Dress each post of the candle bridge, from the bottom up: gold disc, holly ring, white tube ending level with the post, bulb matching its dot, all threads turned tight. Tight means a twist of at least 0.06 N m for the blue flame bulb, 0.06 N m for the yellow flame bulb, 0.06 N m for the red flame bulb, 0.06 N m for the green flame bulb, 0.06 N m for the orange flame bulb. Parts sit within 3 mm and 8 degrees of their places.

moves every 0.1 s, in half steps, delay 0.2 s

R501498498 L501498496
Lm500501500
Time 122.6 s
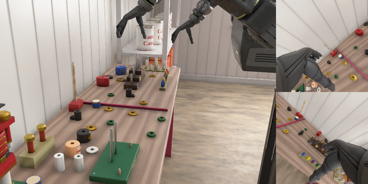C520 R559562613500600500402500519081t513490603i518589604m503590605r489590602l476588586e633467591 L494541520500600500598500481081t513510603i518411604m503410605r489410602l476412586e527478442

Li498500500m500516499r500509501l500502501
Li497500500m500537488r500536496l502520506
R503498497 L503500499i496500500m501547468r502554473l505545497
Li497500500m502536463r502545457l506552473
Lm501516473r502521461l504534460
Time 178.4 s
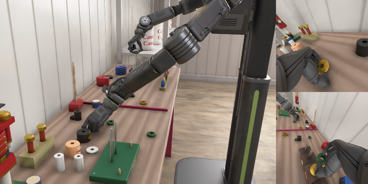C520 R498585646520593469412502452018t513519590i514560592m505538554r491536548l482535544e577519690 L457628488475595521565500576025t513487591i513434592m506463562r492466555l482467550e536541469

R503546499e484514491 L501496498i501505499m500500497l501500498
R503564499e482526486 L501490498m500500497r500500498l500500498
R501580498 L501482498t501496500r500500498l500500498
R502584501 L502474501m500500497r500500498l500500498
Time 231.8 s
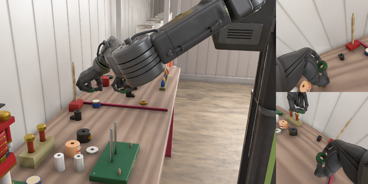C520 R485602524499595468400500503018t514518591i514559591m505538554r491535548l482535543e556539596 L458587486501596527600499500018t514482591i514441592m505462554r491465549l482465544e503537402

B492454500
B491447501
B490441501
B490435500
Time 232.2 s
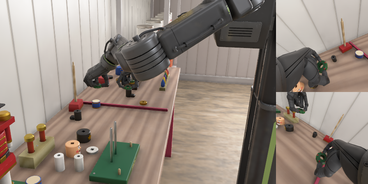C520 R491602540499595468400500503018t514518591i514559591m505538554r491535548l482535543e563539613 L464587501501596527600499499018t514482591i514441592m505462554r491465549l482465544e509537419

B489432500
B488430500
B488430500
B489430500
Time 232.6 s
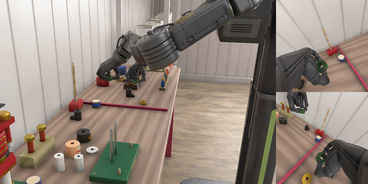C520 R501602565499595468400500503018t514518591i514559591m505538554r491535548l482535543e572539638 L473587526501596527600499500018t514482591i514441592m505462554r491465549l482465544e519537445

B489433500
B489436500
B490442500
B492448501
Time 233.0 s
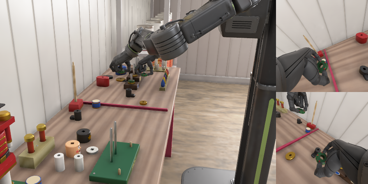C520 R511602592499595467400500503018t514518591i514559591m505538554r491535548l482535543e582539665 L483587553501596526600499500018t514482591i514441592m505462554r491465549l482465544e529537471

B493456501
B494464500
B495473500
B497483500
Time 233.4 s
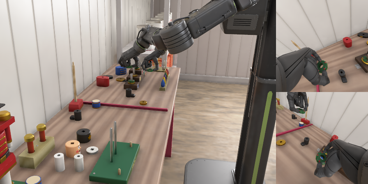C520 R518602612499594467400500503018t514518591i514559591m505538554r491535548l482535543e588539683 L491587573501596526600499500018t514482591i514441592m505462554r491465549l482465544e535537489

hold
hold
hold
hold
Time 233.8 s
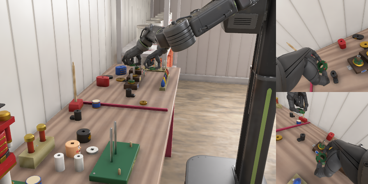C520 R520602618499594467400500503018t514518591i514559591m505538554r491535548l482535543e590539687 L493587579501596526600499500018t514482591i514441592m505462554r491465549l482465544e537537493

hold
hold
hold
hold
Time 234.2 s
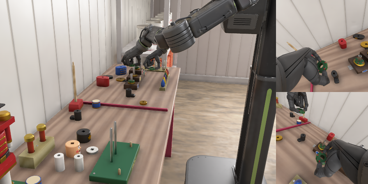C520 R520602617499595468400500503018t514518591i514559591m505538554r491535548l482535543e590539687 L493587578501596527600499500018t514482591i514441592m505462554r491465549l482465544e537537493

hold
R498480508 L503500516500502500500
R493460521500498500500 L503500535
R482442549500490500500 L506502565500506500500
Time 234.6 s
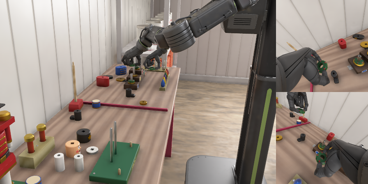C520 R520602617499595468400500503018t514518591i514559591m505538554r491535548l482535543e590539687 L493587578501596527600499500018t514482591i514441592m505462554r491465549l482465544e537537493

R470436579500482500500 L505502588500508500500
R459438600501474498500 L508504606500512500500e479510592
R452440615499472497500 L507504614500512500500e482508601
R450444621498470499500 L508504618500514500500e484504606
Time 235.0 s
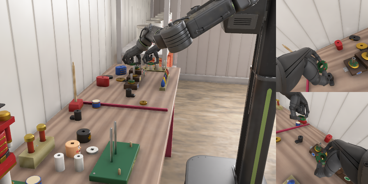C520 R517594625502595468400501496018t514518591i514559591m505538554r491535548l482535543e591529692 L493587589502596526600499496018t514482591i514441592m505462554r491465549l482465544e534539504

R448446622500470500500 L508504618502514501500e492504609
R449456620500470500500 L510504619502514501500e498502611
R450470614500472500500 L508506618502512501500e503498613
R461508595497478501500 L508512612499512502500
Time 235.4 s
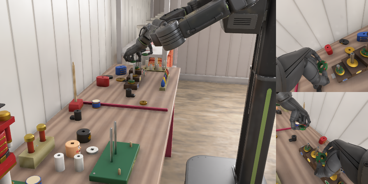C520 R508585645508595469402502480018t514518591i514559591m505538554r491535548l482535543e590518695 L494589608505596526599498489018t514482591i514441592m505462554r491465549l482465544e532540522

R471546569499484502500 L507520603501510503500
R485568539 L507526576
R494566517 L505530548502504501500
R501544504 L503522522
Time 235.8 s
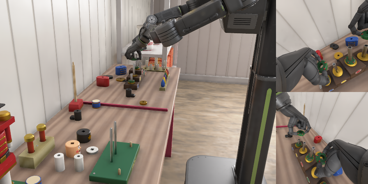C520 R501587661512594469405501468018t514518591i514559591m505538554r491535548l482535543e587522693 L495591627506597525598498482018t514482591i514441592m505462554r491465549l482465544e534540539

R501522498
L502502501
R501500496
hold
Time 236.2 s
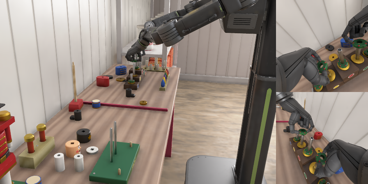C520 R501595662512595470405501467018t514518591i514559591m505538554r491535548l482535543e586525691 L495595631506596526598499481018t514482591i514441592m505462554r491465549l482465544e536541542

R503498497
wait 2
R504498495 L502498494
hold
L502498494
R501496496
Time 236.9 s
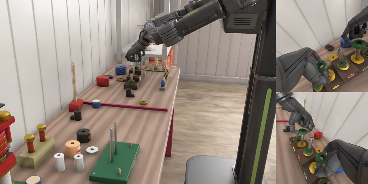C520 R501595662512595470405501468018t514518591i514559591m505538554r491535548l482535543e586525691 L495595631506596526598499481018t514482591i514441592m505462554r491465549l482465544e536541542

Rt501503498i500495499 L501498496
hold
hold
hold
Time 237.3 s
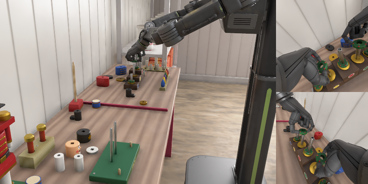C520 R501595662512595470405501468018t514518591i514559591m505538554r491535548l482535543e586525691 L495595631506596526598499481018t514482591i514441592m505462554r491465549l482465544e535541542

hold
hold
R503502499499498504500 L503504499
R502506501498500508500 L502512501
R502510501498500508500 L502518501
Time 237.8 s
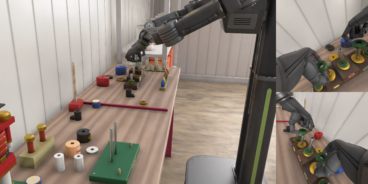C520 R501595662512595470405501468018t515519590i514560592m505538554r491535548l482535543e586525691 L495595631506596526598499481018t514482591i514441592m505462554r491465549l482465544e536541542

R502514501498500506500t499503499 L502520501
R502514501 L503526499
R503518499 L501536496
R501526496 L501554496
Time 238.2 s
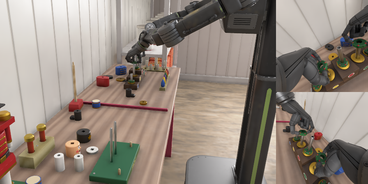C520 R501597662508595468406497467018t515519590i514560592m505538554r491535548l482535543e587527691 L495598631506596526598499481018t514482591i514441592m505462554r491465549l482465544e537542543

R501538496 L501568498e522518524
R501556496 L503570499e524518529
R503568499 L503562499e523514526
R503566499 L503538497
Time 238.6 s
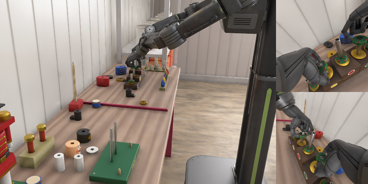C520 R501602662508594468406497467017t514519590i514560592m505538554r491535548l482535543e586531689 L495607631507596526598498481018t514482591i514441592m505462554r491465549l482465544e540545546

R503556497 L503520497
R503534497
R503518497
hold
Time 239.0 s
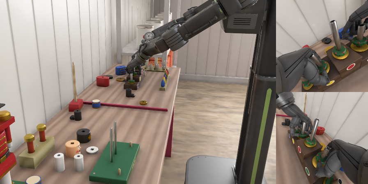C520 R501611662508594468406497467017t514519590i514560592m505538554r491535548l482535543e584536685 L495613631506596526598499481018t514482591i514441592m505462554r491465549l482465544e542547548

Rt498502499i501494498
hold
hold
R501496498t500501499i500497499 L501496496t500499499i500503499
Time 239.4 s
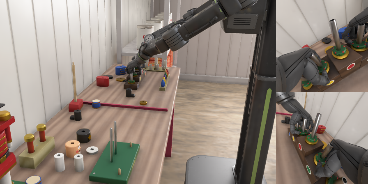C520 R501614662508594468406497467017t514519590i514560592m505538554r491535548l482535543e584538684 L495614631506596526598499481018t514482591i514441592m505462554r491465549l482465544e542547548

Rt501500500i500500501 Lt499500500i500501500
Rt501499500i500501500 Lt500501500i500499500
R503492499t500498500i500501500 L501492496t500502500i500499500
R504478501t500497500i500502499 L502474492t500503500i500498500
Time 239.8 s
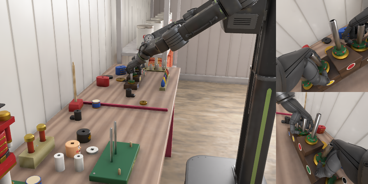C520 R501614662508595468406497467018t514518590i514560593m505538554r491535548l482535543e584538684 L495613631506596526598499481019t514482591i514440592m505462554r491465549l482465544e542547548

R506460506t500497500i500503500 L506454483t500503500i500497500
R516442522504498501500t499492501i499509499m500499503r500499502l500500501 L512440451500502500500t499508501i499491500m500501503r500500502l500500501
R526434544510496503500i499508500m500499505r500499504l500500503e531452540 L521438416500506500500m500501506l500500502
R540446570515492505500m500499506r500499503l500499503e541456541 L527452383501510498500i499494501m500501506r501503503l500502504e467492357
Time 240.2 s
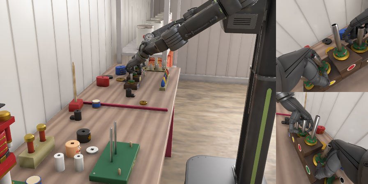C520 R501610663508595469406497467023t514515591i514563592m505538554r491535548l482535543e585535687 L495609630506596526598499481024t514486591i514437592m505462554r491465549l482465544e539546543

R551468590521490507500i500502501m500500505l501497503e545466536 L532470363501512498500m500500505r500502503l500501503e478492346
R560490601523488507500r500500502l501498503e548480528 L535486354501512498500r500501503e494490344
R560504608525486508500m500500502e546488521 L537494352500512500500m500500502r500500502l500500501e508486347
R562510608527486509500e543494516 L537496352500514500500r500500502l500500501
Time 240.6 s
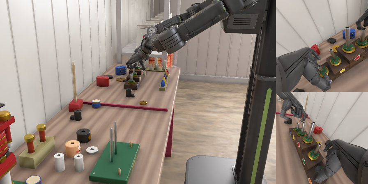C520 R507602675506597477407497463032t513509591i513570592m505537561r491534552l482533547e593528693 L499602612507596526597499476033t513492592i513430593m505464561r492467552l482466548e535545518

R560514608527486509500r500500502l500500501e538496512 L535498352501514498500
R559522603525488508500l500500501e531502508 L535500352499512497500r500499502l501501502
R553530595521488507500e518510502 L535500358499512497500
R540540570515492505500r500500501 L530504381
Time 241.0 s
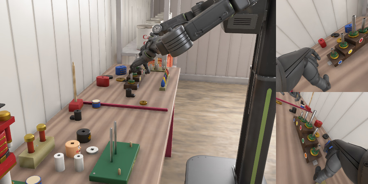C520 R515604691503599490410498456032t513508591i513571593m505537562r491534554l482532549e599527696 L504601592508596526596500470033t513492592i513430593m505464562r492467554l481466549e538542500

R528540545 L523506409
R514530521 L513506445501504498500
L507504471
hold
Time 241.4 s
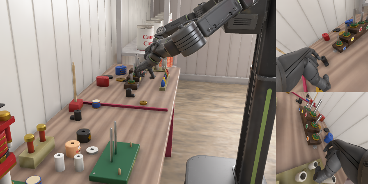C520 R523611706500600499413499452032t513508591i513571593m505537562r491534555l482532550e601530695 L510602570510596525594499466033t513492592i513430593m505464562r492466556l482467550e545537480

hold
hold
hold
hold
R501498498 L500500500
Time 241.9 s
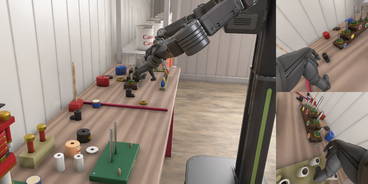C520 R523612706500600500412500452032t513508591i513571593m505537562r491534555l482532550e601531695 L510602568511596525594498465033t513492592i513430593m505464562r492466556l482467550e546536479

hold
hold
R501498498
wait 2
Lt500500501i500499501
Lt501503506i499495507
Lt503509511i499488511
Lt502515510i500485509
Lt501515506i501489504
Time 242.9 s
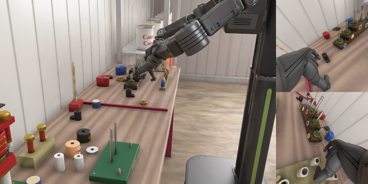C520 R523612706500600500412500452032t513508591i513571593m505537562r491534555l482532550e601531695 L510602568511596525594498465040t514496598i512423600m505464562r492466556l482467550e546536479

Lt499509501i501494500
Lt498504500
hold
hold
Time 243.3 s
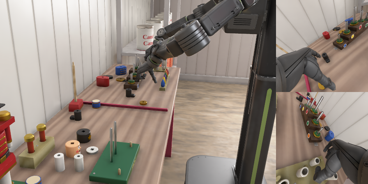C520 R523612706500600500413500452032t513508591i513571593m505537562r491534555l482532550e601531695 L510602568511596525594498465060t514510603i512411604m505464562r492466556l482467550e546536479

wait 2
Rt500498503i499502503
Rt502494509i499508509
Rt501487512i500514511
Rt501484509i501513508
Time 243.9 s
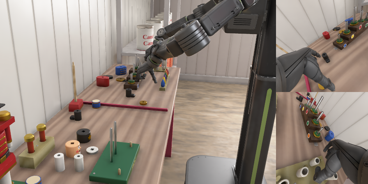C520 R523612706500600500412500452034t513507593i512572595m505537562r491534555l482532550e601531695 L510602568511596525594498465061t513510603i512411604m505464562r492466556l482467550e546536479

Rt501488503i501509502
Rt499494500
hold
hold
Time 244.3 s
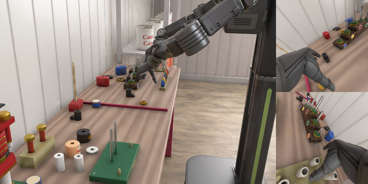C520 R523612706500600500412500452058t514491604i513587605m505537562r491534555l482532550e601531695 L510602568511596525594498465061t513510603i512411604m505464562r492466556l482467550e546536479

Rt499499500
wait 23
R501500498t500505501i500497500
R503504499t500510501i500492500
Rt500513501i500489500
Rt500510500
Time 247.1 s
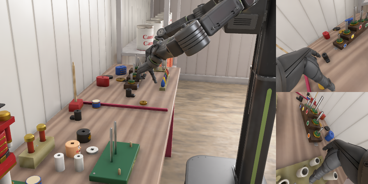C520 R523612706500600500412500452056t513491604i513583606m505537562r491534555l482532550e600531695 L510602568511596525594498465061t513510603i512411604m505464562r492466556l482467550e546536479

Rt500509499i500492499
R501498498t500511500i500489500
Rt500504500i500499500
Rt500506500i500495500m500500499r500500499
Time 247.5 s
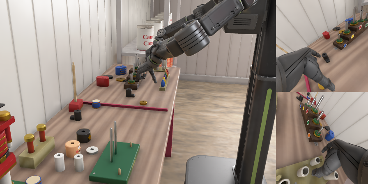C520 R523613706500600500412500452038t513504604i513573605m505537562r491534555l482532550e600531694 L510602568511596525594498465061t513510603i512411604m505464562r492466556l482467550e546536479

Rt499500500m500500501r500500501
Rt500503500i500495500
Rt500504500m500500501r500500501
hold
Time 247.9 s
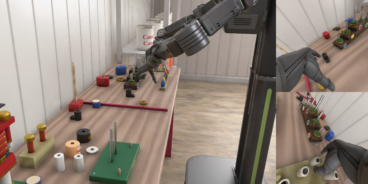C520 R523613706500600500412500452027t512511605i513564605m505536563r491534556l482532550e600531694 L510602568511596525594498465061t513510603i512411604m505464562r492466556l482467550e546536479

Ri500496500m500500499r500500499
Rt501507499i501492499m500500497r500500497l500501498
Rt500501500i500501500m500500499r501500500l500500501
Rm500500501r500500501l500500501
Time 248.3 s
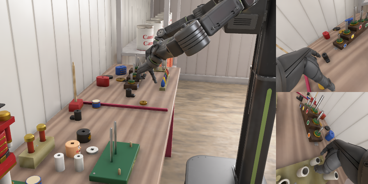C520 R523613706500600500412500452020t513515604i513560605m505536562r491534555l482533549e600531694 L510602568511596525594498465061t513510603i512411604m505464562r492466556l482467550e546536479

hold
hold
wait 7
R501512498t500502500i500498500
R500524500t500505500i500495500
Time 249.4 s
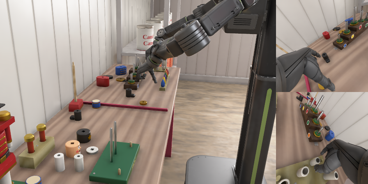C520 R523613706500600500412500452022t513515604i513564605m505536562r491534556l482533550e600531694 L510602568511596525594498465061t513510603i512411604m505464562r492466556l482467550e546536479

R501528498t500505500
R500520500t500505500i500495500
Rt500504500i500495500
Rt500504500i500495500
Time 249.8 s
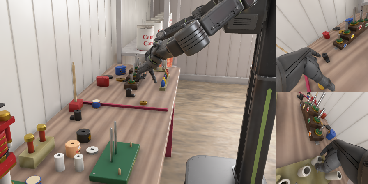C520 R523617706500600500413500452015t513520604i513559605m505536562r491534556l482533550e598534693 L510602568511596525594498465061t513510603i512411604m505464562r492466556l482467550e546536479

R503500499t500504500i500495500
Rt500504500i500495500
Rt500500499i500498500
Rt500504499i500494498m500500499r500500499l501500499
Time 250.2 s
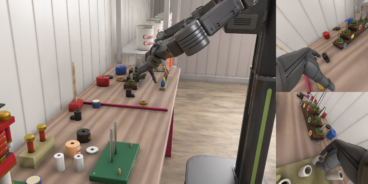C520 R523617707500600500412500452009t513524605i513554606m505536562r491534556l482533550e598535692 L510602568511596525594498465061t513510603i512411604m505464562r492466556l482467550e546536479

R501498498501498498500t501506499i501494498m500500497r500500497l501500498
Rt501507499i501494498
R501496498m500500497l500500498
R503492499t500507498m500500497r500500498l500500498
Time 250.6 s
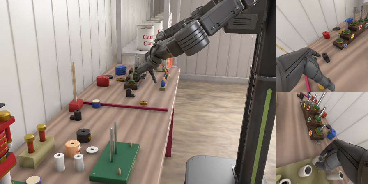C520 R523617707500600500413500451008t513524605i513553605m505537561r491534554l482533549e598535692 L510602568511596525594498465061t513510603i512411604m505464562r492466556l482467550e546536479

R503482499r500500498
R503472499m500500497r500500498l500501498
R501464498
R501462496
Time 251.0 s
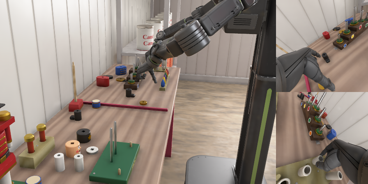C520 R523615707501600500413501451008t512524604i513553605m505537557r492534551l482533546e599533693 L510602568511596525594498465061t513510603i512411604m505464562r492466556l482467550e546536479

R501470496t501506499r500501499l500501499
hold
hold
hold
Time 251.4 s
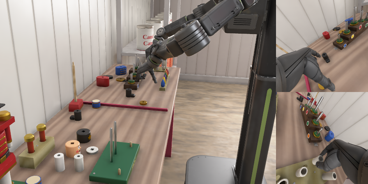C520 R523611706501600500413501451008t512524604i513553605m505537556r492534550l482534545e600531695 L510602568511596525594498465061t513510603i512411604m505464562r492466556l482467550e546536479

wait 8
R501484485
R500468466
R499456432
R499452401e523454520
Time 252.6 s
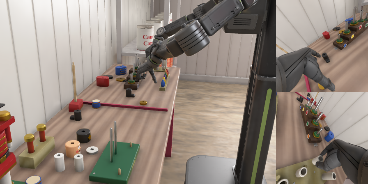C520 R522610706501600500413501451008t512524605i513553605m505537556r492535550l482534545e602529696 L510602568511596525594498465061t513510603i512411604m505464562r492466556l482467550e546536479

R496454377
R493456365
R488458362
R482458362
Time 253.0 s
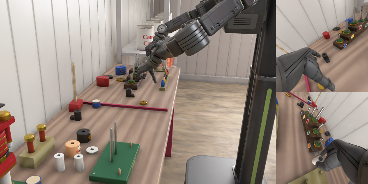C520 R522603690501600501413501451008t512524605i513553605m505537556r492535550l482534545e605522699 L510602568511596525594498465061t513510603i512411604m505464562r492466556l482467550e546536479

R475458362
R468458364
R463458368500502500500
R456458370
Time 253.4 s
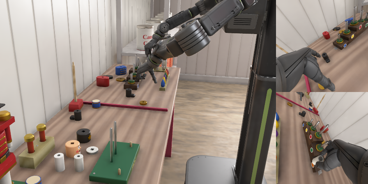C520 R519596668501600501413501451008t513524605i513553605m505537556r492535550l482534545e602520698 L510602568511596525594498465061t513510603i512411604m505464562r492466556l482467550e546536479

R451458373e422518468
R444458375498500499500e414516462
R436458378e406514453
R431460381e402512445
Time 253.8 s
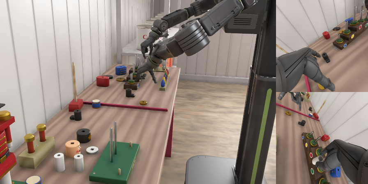C520 R512589647501600501413501451008t513524605i513553605m505537556r492535550l482534545e591523694 L510602568511596525594498465061t513510603i512411604m505464562r492466556l482467550e546536479

R428466384
R426478390 L503500499
R434512405
R448544426
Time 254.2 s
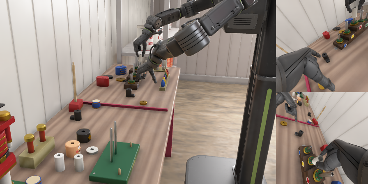C520 R502584630502600500413501451008t513524605i513553605m505537556r492535550l482534545e579524687 L510602568511596525594498465061t513510603i512411604m505464562r492466556l482467550e546536479

R469564452
R487564477
R496546492
hold
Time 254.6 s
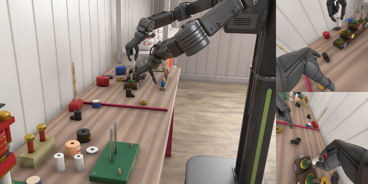C520 R492590615502600500413502451008t513524605i513553605m505537556r492535550l482534545e567531674 L510602568511596525594498465061t513510603i512411604m505464562r492466556l482467550e546536479

R502508501
hold
hold
hold
